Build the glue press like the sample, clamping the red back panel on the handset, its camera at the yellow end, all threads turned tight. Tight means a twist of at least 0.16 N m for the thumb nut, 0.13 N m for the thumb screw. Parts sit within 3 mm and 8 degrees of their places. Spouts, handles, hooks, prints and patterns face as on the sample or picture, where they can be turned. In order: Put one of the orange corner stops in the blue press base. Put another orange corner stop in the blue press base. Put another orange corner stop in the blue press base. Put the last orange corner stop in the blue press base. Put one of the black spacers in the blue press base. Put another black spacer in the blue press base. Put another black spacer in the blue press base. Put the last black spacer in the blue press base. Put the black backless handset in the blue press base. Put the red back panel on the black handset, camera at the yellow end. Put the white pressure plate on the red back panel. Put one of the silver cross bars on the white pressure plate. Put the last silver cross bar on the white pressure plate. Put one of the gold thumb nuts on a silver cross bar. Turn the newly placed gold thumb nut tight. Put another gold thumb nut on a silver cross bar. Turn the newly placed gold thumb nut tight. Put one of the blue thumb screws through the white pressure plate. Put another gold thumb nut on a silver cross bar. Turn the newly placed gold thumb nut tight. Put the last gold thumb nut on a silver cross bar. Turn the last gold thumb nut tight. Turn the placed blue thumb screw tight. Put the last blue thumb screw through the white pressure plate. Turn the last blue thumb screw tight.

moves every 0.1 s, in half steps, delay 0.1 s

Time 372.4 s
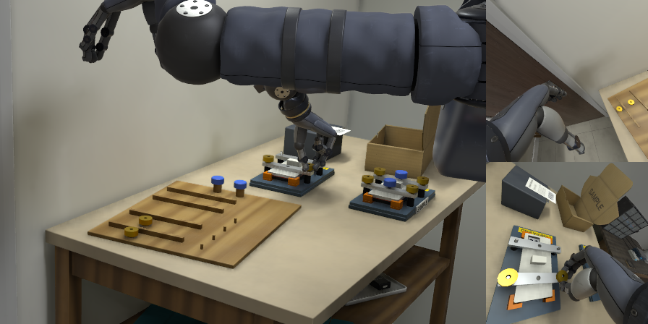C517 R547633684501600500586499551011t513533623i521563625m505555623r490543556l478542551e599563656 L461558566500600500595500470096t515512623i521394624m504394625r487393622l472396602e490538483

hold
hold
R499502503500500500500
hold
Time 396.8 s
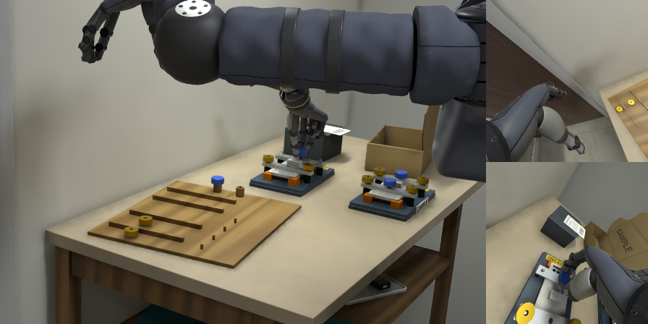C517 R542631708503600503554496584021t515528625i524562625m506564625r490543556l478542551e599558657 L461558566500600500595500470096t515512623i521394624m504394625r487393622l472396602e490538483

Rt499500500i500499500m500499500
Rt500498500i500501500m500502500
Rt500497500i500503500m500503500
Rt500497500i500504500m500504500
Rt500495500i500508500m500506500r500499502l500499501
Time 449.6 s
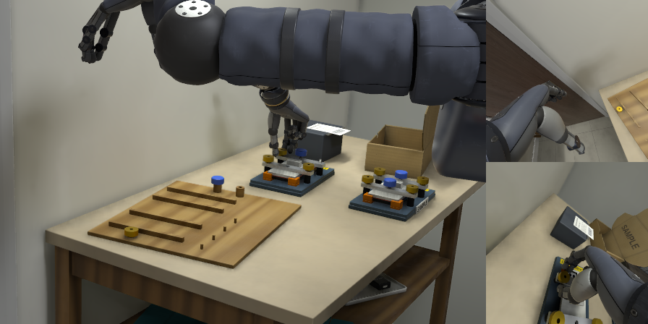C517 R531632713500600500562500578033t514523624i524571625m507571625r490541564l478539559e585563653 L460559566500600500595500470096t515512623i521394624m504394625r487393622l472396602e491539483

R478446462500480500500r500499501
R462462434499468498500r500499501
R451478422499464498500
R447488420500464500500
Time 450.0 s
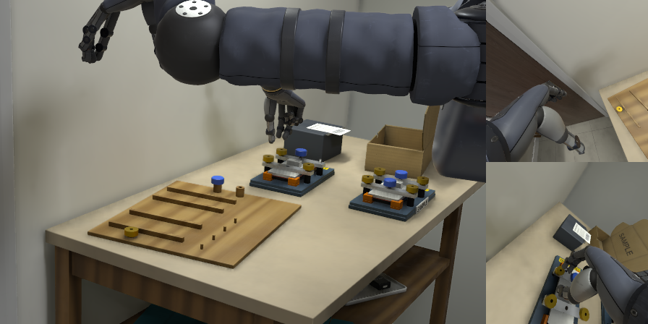C517 R526622703500600500548500588034t515523624i524571625m507571625r490540566l478539559e589559656 L461558566500600500595500470096t515512623i521394624m504394625r487393622l472396602e490539483

R448496417500464500500
R450498416500464500500
R448500417498464501500e488502496
R448500417498464501500e482502495
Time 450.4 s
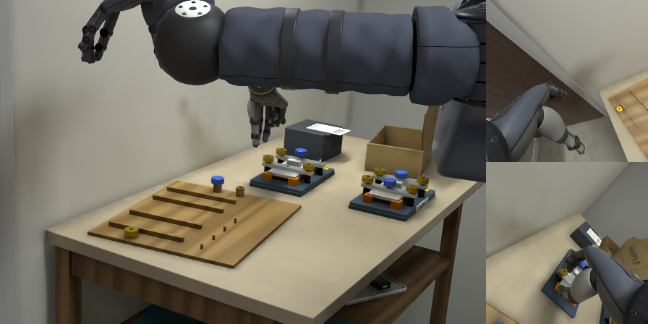C517 R514621685500600501522499598034t515523624i524571625m507571625r490540566l478539559e588560655 L461558566500600500595500470096t515512623i521394624m504394625r487393622l472396602e491538483

R448498417500464500500e478506493
R448500417500464500500e475510490
R448500417500464500500e475506490
R448500417498462501500e471508488
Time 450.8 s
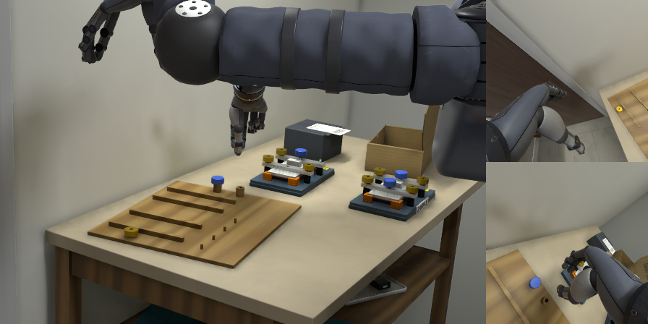C517 R503621667500600500495500600034t515523624i524571625m507571625r490540566l478539559e583561653 L461559566500600500595500470096t515512623i521394624m504394625r487393622l472396602e490539483

R448498417498464501500
R448500417500464500500
R448500417500464500500
R449500419500464500500
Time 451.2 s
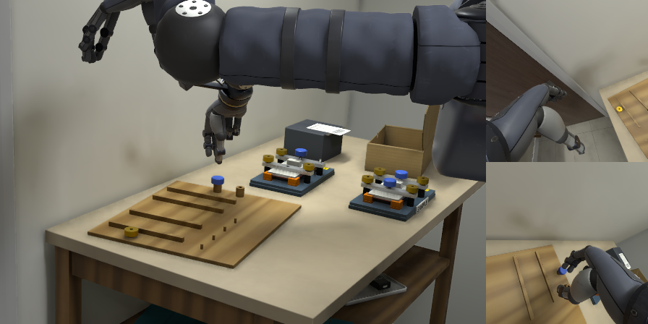C517 R491621649500600500467500595034t515523624i524571625m507571625r490540566l478539559e576564649 L461558566500600500595500470096t515512623i521394624m504394625r487393622l472396602e490538483

R449498419500464500500e461504480
R448498417500464500500e460502479
R450500416498464501500e460504476
R448500417498464501500
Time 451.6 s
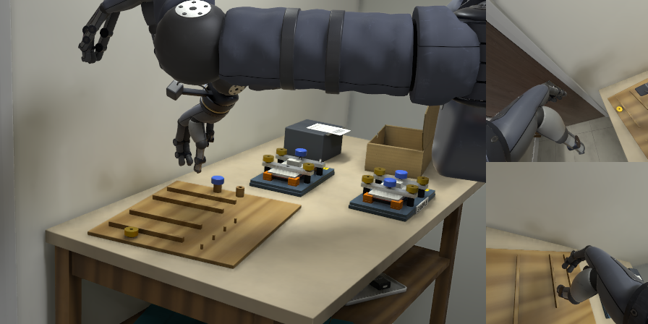C517 R480621630500600500443500582034t515523624i524571625m507571625r490540566l478539559e566565644 L461558566500600500595500470096t515512623i521394624m504394625r487393622l472396602e490539483

R449502419500464500500
R449502419500464500500
R449506419500464500500
R450514420500462500500e459504462
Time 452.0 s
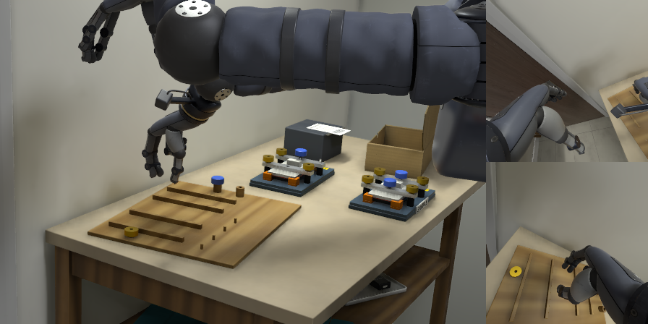C517 R469621612500600500423500563034t515523624i524571625m507571625r490540566l478539559e557567637 L461558566500600500595500470096t515512623i521394624m504394625r487393622l472396602e490539483

R455530427499464503500e464506464
R461542437499468503500
R479544461498478501500
R493540486500490500500
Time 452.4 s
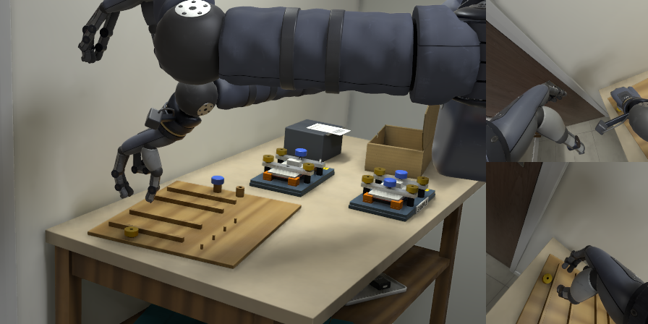C517 R459628597500600500409500542034t515523624i524571625m507571625r490540566l478539559e551569629 L460559566500600500595500470096t515512623i521394624m504394625r487393622l472396602e491538483

R499530498500496500500
R500518500
R500508500
hold
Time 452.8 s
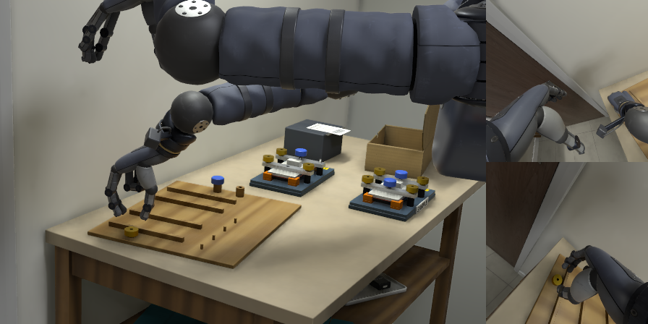C517 R459634597500600500408500539034t515523624i524571625m507571625r490540566l478539559e551571628 L461558566500600500595500470096t515512623i521394624m504394625r487393622l472396602e491538483

R502500499
hold
hold
hold
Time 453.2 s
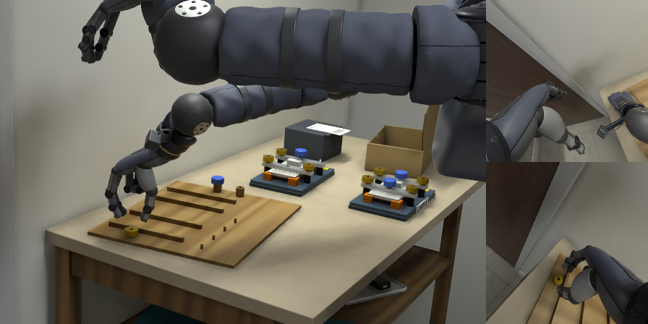C517 R459634597500600500408500539034t515523624i524571625m507571625r490540566l478539559e551572628 L461558566500600500595500470096t515512623i521394624m504394625r487393622l472396602e491538483

R498508501
R498516501
R500522500
R500522500
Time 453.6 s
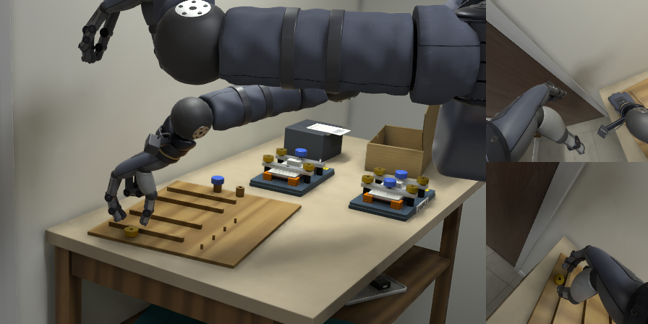C517 R459637597500600500408500539034t515523624i524571625m507571625r490540566l478539559e551573627 L460558566500600500595500470096t515512623i521394624m504394625r487393622l472396602e490538483

R500522500
R500520500
R501514502
R500508500
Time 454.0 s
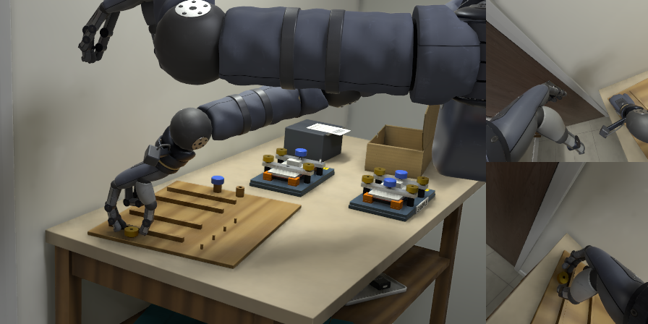C517 R459641597500600500408500539034t515523624i524571625m507571625r490540566l478539559e551575626 L460558566500600500595500470096t515512623i521394624m504394625r487393622l472396602e490538483

hold
hold
R502500499
hold
R500500500t500504500i500497500m500496500
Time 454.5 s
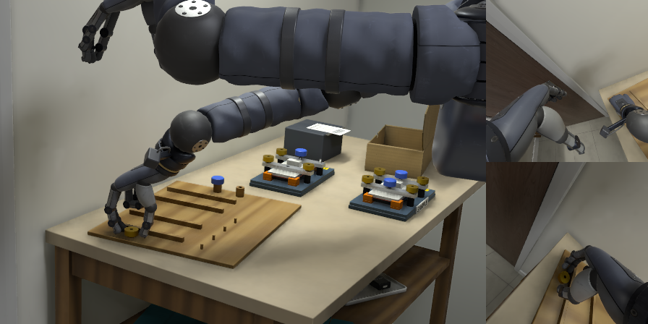C517 R459642597500600500408500539034t515523624i524571625m507571625r490540566l478539559e551575626 L460558566500600500595500470096t515512623i521394624m504394625r487393622l472396602e491538483

Ri500496500m500495500
Rt500504500m500495500
Rt500504500i500496500m500495500
Ri500496500m500495500
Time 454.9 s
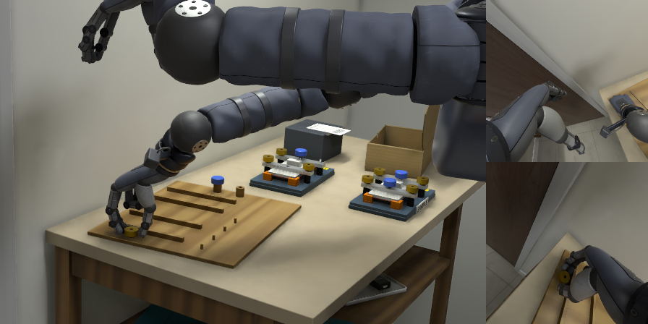C517 R459642597500600500408500539025t515527624i524568625m507566625r490540566l478539559e551575625 L460558566500600500595500470096t515512623i521394624m504394625r487393622l472396602e491538483

Rt500504500i500496500m500495500
Rt500499500i500496500m500499500
Ri500496500
Rt500502499i499500500m499498499
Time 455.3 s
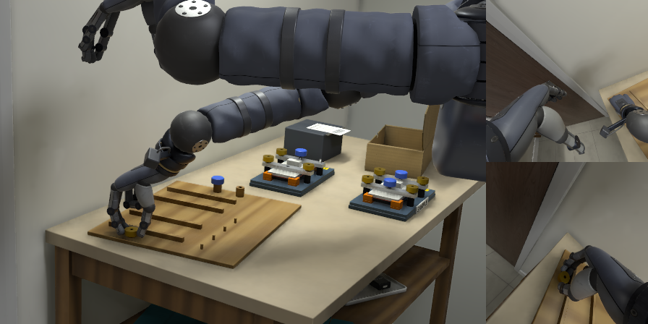C517 R459642597500600500408500539021t515527625i524563625m507563626r490540566l478539559e551575625 L461558566500600500595500470096t515512623i521394624m504394625r487393622l472396602e491538483

Rt501509498i499500499m499496498r500500499
Rr500500497l501501497
Ri500497500m500496499
Rt501507499i499496500m500495499r500500497
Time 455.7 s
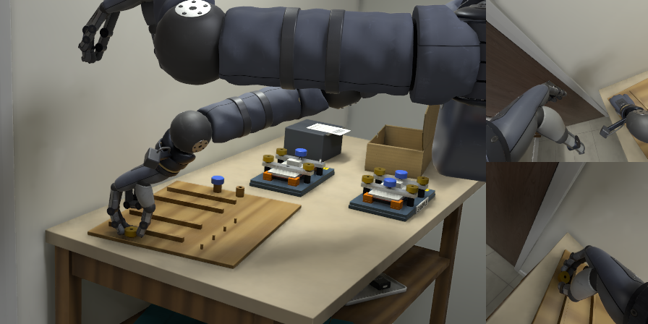C517 R459642597500600500408500539019t515529624i524564625m506562625r490540564l479539557e551575625 L460558566500600500595500470096t515512623i521394624m504394625r487393622l472396602e491538483

Ri499496499r500500497l500500498
Rt500508498m500495498l500500498
R500496500r500500497l500501498
R501470502500504500500r500500497l501501498
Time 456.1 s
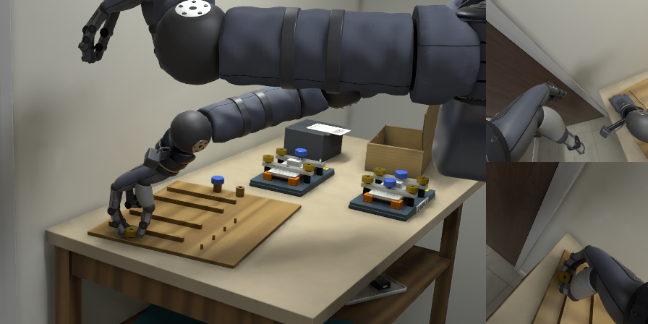C517 R459642597500600500408500539018t515529624i523563625m506561625r490540561l479540555e551575625 L461558566500600500595500470096t515512623i521394624m504394625r487393622l472396602e491538483

R506440506500510500500e500474522
R518422520500516500500r500501497l500501498e507466533
R533420536500522500500t500509498i500496499e519470540
R548432552500524500500t500510498m500495498e533474547
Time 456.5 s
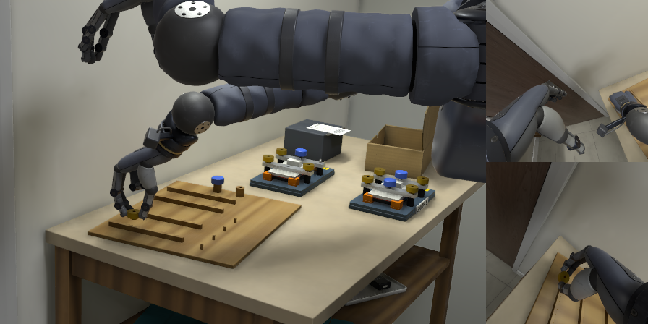C517 R461629600500600500412500547018t515529624i523563625m506561625r490541558l479541552e553569632 L460558566500600500595500470096t515512623i521394624m504394625r487393622l472396602e490538483

R560450566500526500500t500511497i500495499m500494498r499501499l500501499e547480553
R565470574499526498500e556486552
R569486577499526498500r500502499e561488549
R570496578502526499500e563488545
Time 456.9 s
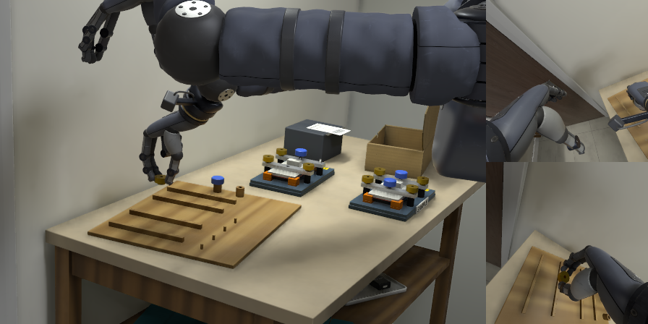C517 R474619614499600499422500563018t515530624i524563625m506562626r490542556l478542551e565566643 L461559566500600500595500470096t515512623i521394624m504394625r487393622l472396602e490539483

R570500578502524499500e565488541
R570500578499524498500e567488537
R570500578499526498500e565484534
R572500577500526500500
